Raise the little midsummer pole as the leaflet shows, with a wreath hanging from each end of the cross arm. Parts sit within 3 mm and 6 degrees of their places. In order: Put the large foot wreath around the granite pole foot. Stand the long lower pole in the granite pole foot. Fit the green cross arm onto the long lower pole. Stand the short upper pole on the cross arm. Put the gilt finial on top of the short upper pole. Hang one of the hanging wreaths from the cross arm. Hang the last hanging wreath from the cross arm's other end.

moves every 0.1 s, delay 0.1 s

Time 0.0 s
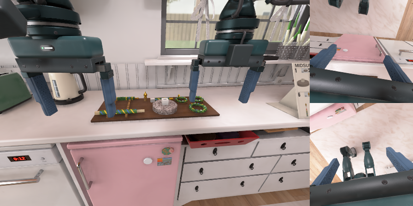C526 R536535320500600500600500494110e591494272 L460535304500600500400500505110e395496272 E503526

hold
R500498500 L500498500
R500492500e500492500 L500492500e500492500
R500484500e500484500 L500484500e500484500
R500477500e500478500 L500477500e500478500
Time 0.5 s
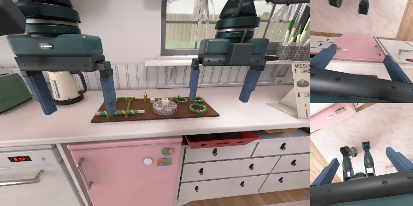C526 R536535320500600500600500494110e590495272 L460534304500600500400500505110e395497272 E503526

R500473500e499477500 L500474500e501477500
R500474500e499477500 L500474500e501477500
R500477500e500478500 L500477500e501478500
R500480500e500479500 L500480500e500479500
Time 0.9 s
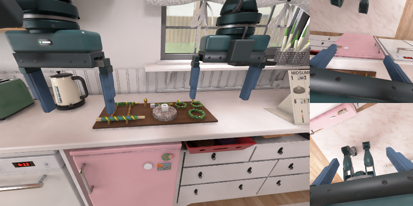C526 R536533320500600500600500494110e590495272 L460533304500600500400500505110e395497272 E503526

R500479500e500479500 L500479500e500479500
R500479500e500479500 L500479500e500479500
R500480500e500479500 L500480500e500479500
R500480500e500479500 L500480500e500479500
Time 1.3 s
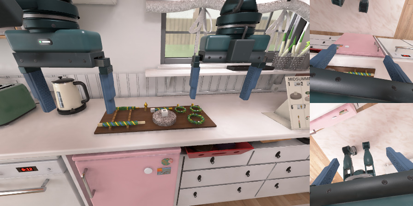C526 R536533320500600500600500494110e590495272 L460533304500600500400500505110e395496272 E503526

R500482500e501479500 L500482500e499479500
R500487500e502482500 L500487500e498482501
hold
hold
